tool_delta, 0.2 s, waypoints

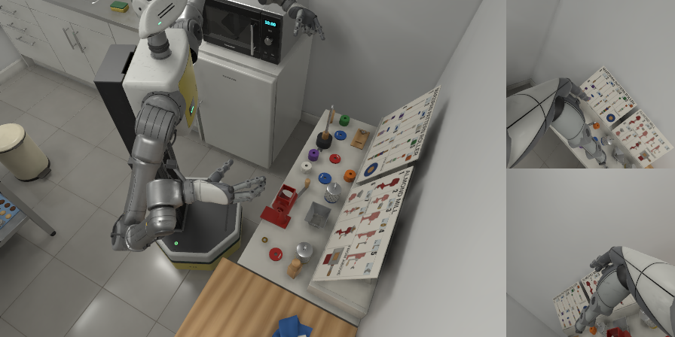R -30 774 542, 68 16 72, 74 -12 -67, 104, tips 9 -10 133, 25 112 135, 7 113 135, -11 113 131. L 222 806 1235, 8 33 -94, -93 -32 -20, 74, tips 9 10 133, 16 -112 134, 7 -47 80, -10 -43 71. Base. Camera 2064, -1 81 58, 100 1 0

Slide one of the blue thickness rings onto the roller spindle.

R500500499500500500500 L461477545499486486501t500500500i500500501m500500500r500500500 B500500500
